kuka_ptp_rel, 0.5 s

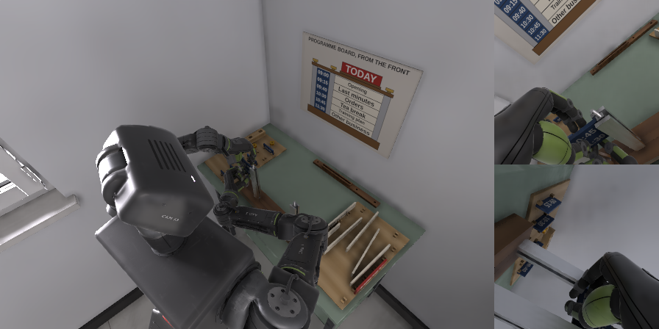R joints 57 -10 -108 89 -28 -76 14, 433 212 151, 98 -13 -16, 14 99 0, 0, tips 15 37 124, 16 56 126, 6 44 74, -10 40 66, -22 39 60. L joints 42 58 -42 132 45 -81 43, 437 209 214, 8 1 -100, -96 25 -7, 16, tips 15 -31 125, 24 -62 125, 7 -63 125, -10 -41 61, -22 -40 55. Torso joints 426. Base. Camera -25 -291 939, 46 50 -73, 63 -76 -12

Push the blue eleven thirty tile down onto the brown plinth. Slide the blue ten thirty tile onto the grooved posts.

R: GRIP(0.6)
L: PTP_REL {A1 7.34, A2 0.64, A3 4.27, A4 -1.14, A5 9.49, A6 -5.44, A7 -2.69}
L: GRIP(17.1)
L: SET_ring({ring_x 0.1, ring_y -0.2, ring_z 1.0})
L: SET_little({little_x 0.1, little_y 0.6, little_z 1.2})
